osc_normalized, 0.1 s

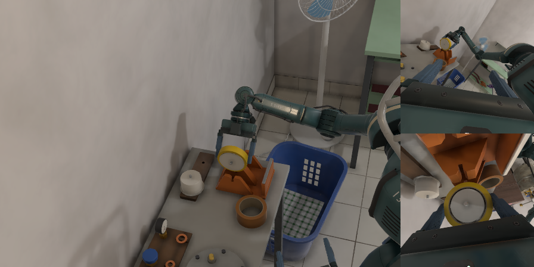R 523 -359 144, 21 68 -71, -96 30 1, 100. L 343 105 292, 7 -100 -7, -94 -9 32, 110. Base. Camera 461 837 1408, 10 -72 -69, -99 -5 -9

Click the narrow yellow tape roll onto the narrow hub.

[-0.008, 0.015, 0.008, 0.037, -0.011, -0.001, -0.56, 0.000, 0.000, 0.000, 0.000, 0.000, 0.000, -1.00, 0.000, 0.000, 0.000]
